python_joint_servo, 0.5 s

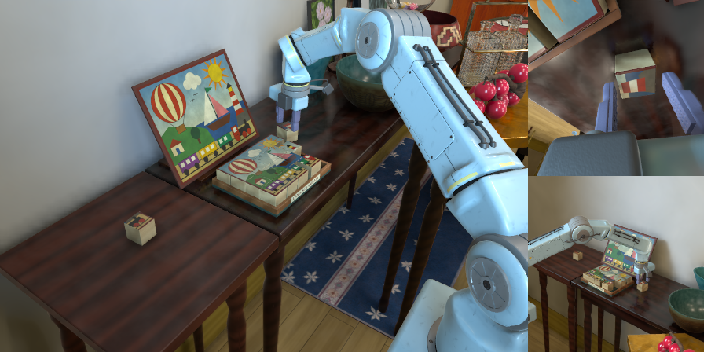R joints 37 59 9 58 -30 75 -123, 625 -363 51, -1 1 -100, 96 -28 -1, 48. Torso joints 540. Base. Camera 104 513 595, 47 -68 -57, -82 -58 1
arm.servo_j([0.644, 1.036, 0.165, 1.017, -0.521, 1.308, -2.143])
arm.gripper.move(0.048)
torso.move(0.540)
base.move(0.000, 0.000, 0.000)

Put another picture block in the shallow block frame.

arm.servo_j([0.643, 1.060, 0.166, 1.017, -0.515, 1.277, -2.128])
